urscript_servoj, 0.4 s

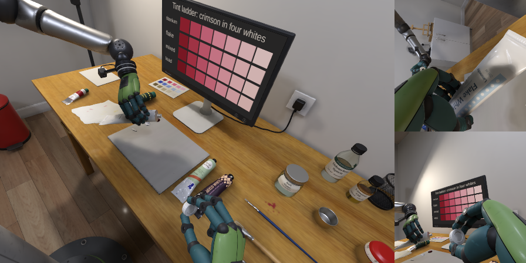R joints 38 61 -80 95 20 52 72, 423 -143 180, -8 95 -31, 64 29 71, 20, tips 15 27 125, 25 62 125, 6 62 125, -10 43 56, -22 42 51. L joints 24 66 -46 104 117 -57 -126, 424 233 110, 44 -38 -82, 56 83 -8, 40, tips 16 -20 124, 21 -75 125, 4 -74 125, -12 -72 121, -28 -71 109. Camera 324 -261 520, 41 61 -68, 89 -44 13
servoj([0.6564, 1.0703, -1.3962, 1.6562, 0.3539, 0.9074, 1.2557]) # right
rq_move(202) # right
set_thumb([0.015, 0.027, 0.125]) # right
set_index([0.025, 0.062, 0.125]) # right
set_middle([0.006, 0.062, 0.125]) # right
set_ring([-0.010, 0.043, 0.056]) # right
set_little([-0.022, 0.042, 0.051]) # right
servoj([0.4157, 1.1476, -0.8089, 1.8136, 2.0422, -0.9868, -2.2066]) # left
rq_move(150) # left
set_thumb([0.016, -0.020, 0.124]) # left
set_index([0.021, -0.075, 0.125]) # left
set_middle([0.004, -0.074, 0.125]) # left
set_ring([-0.012, -0.072, 0.121]) # left
set_little([-0.028, -0.071, 0.109]) # left

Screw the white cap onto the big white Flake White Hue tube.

servoj([0.6923, 0.9164, -1.3270, 1.3989, 0.1031, 1.3330, 0.9618]) # right
rq_move(242) # right
set_thumb([0.017, 0.044, 0.120]) # right
set_index([0.023, 0.053, 0.123]) # right
set_middle([0.006, 0.056, 0.123]) # right
set_ring([-0.010, 0.042, 0.056]) # right
set_little([-0.021, 0.042, 0.051]) # right
servoj([0.5256, 0.9901, -0.8452, 1.7695, 1.9930, -1.1901, -2.2806]) # left
rq_move(190) # left
set_thumb([0.015, -0.041, 0.119]) # left
set_index([0.020, -0.063, 0.123]) # left
set_middle([0.005, -0.068, 0.123]) # left
set_ring([-0.012, -0.069, 0.121]) # left
set_little([-0.027, -0.071, 0.109]) # left
